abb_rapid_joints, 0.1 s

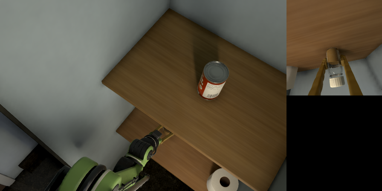R joints -44 43 163 -15 41 18, 622 505 40, 65 41 -64, -53 85 0, 42. Torso joints 12. Camera 386 121 1317, 12 41 -90, 95 -30 -1
MoveAbsJ [-44.1,43.4,163.1,-14.7,40.8,18.3], vmax, fine, tool0;
g_MoveTo 41.6;
Set_torso [11.8];

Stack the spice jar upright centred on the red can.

MoveAbsJ [-44.1,42.4,162.5,-14.7,40.8,18.2], vmax, fine, tool0;
g_MoveTo 32.5;
